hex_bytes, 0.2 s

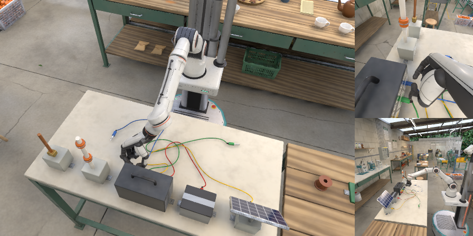R -169 1071 538, 4 86 -50, -89 26 38, 4, tips 20 48 154, 25 84 157, 9 64 89, -15 61 79, -31 59 73. Base. Camera 1985, 2 79 61, 100 -3 0

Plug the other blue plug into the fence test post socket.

7728D86CA86C8B66D1E8F8207E880C7FD82C8008007E886A8027E68458027E9844800800800
